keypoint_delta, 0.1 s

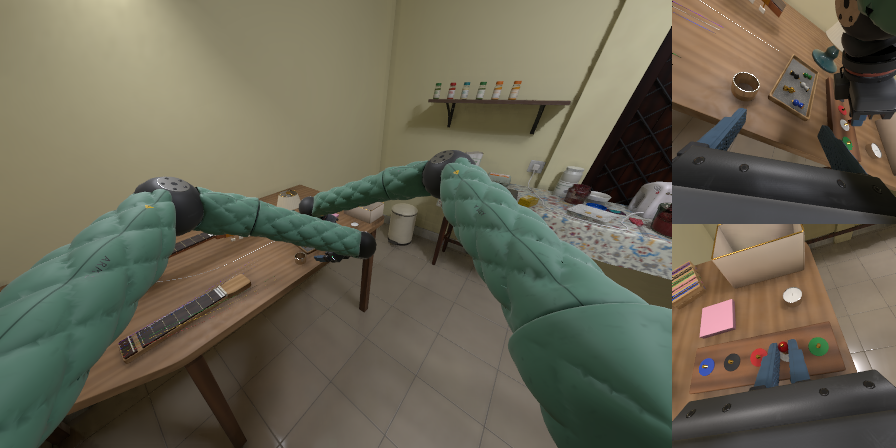R -6 526 899, 46 69 56, 76 2 -65, 13. L -38 520 709, -59 51 62, 58 -27 77, 100. Camera 581, 0 50 87, 100 0 0

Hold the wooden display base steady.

R500500500503501497496500503 L545529541505474509477443525
